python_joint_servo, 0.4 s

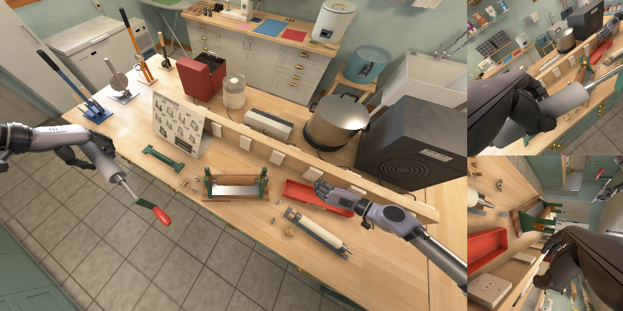R joints -26 73 112 125 -21 -136, 447 -399 239, 82 0 -57, 0 100 0, 46, tips 15 17 124, 23 77 125, 5 77 125, -14 78 122, -35 78 109. L joints 26 73 119 100 -84 -2, 441 380 508, -9 -11 -99, -76 64 0, 38, tips 15 -19 125, 23 -72 126, 5 -72 126, -13 -73 121, -33 -71 109. Torso joints 796. Base. Head 0 60. Camera 226 0 902, 50 0 -87, 0 -100 0
right.servo_j([-0.456, 1.269, 1.955, 2.174, -0.370, -2.367])
right.gripper.move(0.046)
right.move_thumb(0.015, 0.017, 0.124)
right.move_index(0.023, 0.077, 0.125)
right.move_middle(0.005, 0.077, 0.125)
right.move_ring(-0.014, 0.078, 0.122)
right.move_little(-0.035, 0.078, 0.109)
left.servo_j([0.451, 1.283, 2.085, 1.751, -1.464, -0.032])
left.gripper.move(0.038)
left.move_thumb(0.015, -0.019, 0.125)
left.move_index(0.023, -0.072, 0.126)
left.move_middle(0.005, -0.072, 0.126)
left.move_ring(-0.013, -0.073, 0.121)
left.move_little(-0.033, -0.071, 0.109)
torso.move(0.796)
base.move(0.000, 0.000, 0.000)
head.move(0.000, 1.048)

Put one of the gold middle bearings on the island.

right.servo_j([-0.456, 1.269, 1.954, 2.177, -0.369, -2.370])
right.move_index(0.024, 0.078, 0.125)
right.move_ring(-0.014, 0.077, 0.122)
right.move_little(-0.034, 0.078, 0.109)
left.servo_j([0.458, 1.280, 2.084, 1.752, -1.471, -0.029])
left.gripper.move(0.023)
left.move_thumb(0.017, -0.044, 0.119)
left.move_index(0.022, -0.059, 0.123)
left.move_middle(0.005, -0.065, 0.124)
left.move_ring(-0.013, -0.070, 0.121)
left.move_little(-0.035, -0.070, 0.109)
base.move(-0.010, 0.121, -0.001)
